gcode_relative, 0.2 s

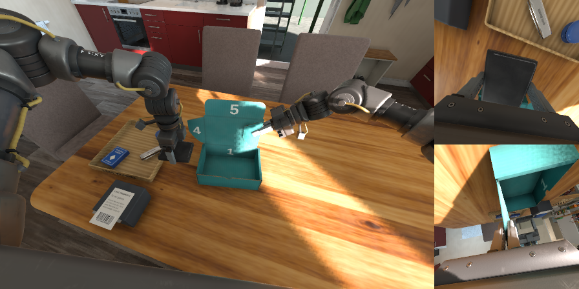R 573 -81 923, -6 82 -57, -100 -6 3, 6. L 486 200 881, 0 0 -100, 100 0 0, 88. Base. Camera 127 9 1343, 66 8 -75, 11 -99 0

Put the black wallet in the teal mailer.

T1 G91 G1 X0.0 Y0.0 Z0.0 A0.0 B0.0 C0.0 S0.0
T2 G91 G1 X1.2 Y-54.3 Z-2.5 A0.0 B0.0 C0.0 S77.8
